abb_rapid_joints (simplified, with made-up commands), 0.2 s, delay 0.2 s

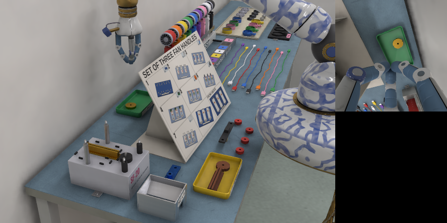R joints 1 56 -1 48 0 75 50, 683 -19 207, 0 -1 -100, 62 -78 1, 2, tips 0 -11 147, 7 4 148, -7 3 148. Torso joints 589. Base. Camera 71 1105 714, 34 -80 -49, -92 -39 0
MoveAbsJ [1.1,56.4,-1.1,48.2,0.4,75.4,49.6], v10, fine, tool0;
g_MoveTo 1.9;
Set_thumb [0.0,-10.8,147.3];
Set_index [7.5,4.1,147.7];
Set_middle [-6.8,3.3,147.6];
Set_torso [588.6];
Set_base [0.0,0.0,0.0];

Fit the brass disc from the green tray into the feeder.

MoveAbsJ [3.1,61.9,0.5,41.4,-0.9,76.6,39.1], v150, fine, tool0;
g_MoveTo 46.1;
Set_thumb [0.0,-31.9,146.3];
Set_index [27.9,15.8,146.5];
Set_middle [-27.8,15.7,146.3];
Set_base [0.1,0.1,0.0];
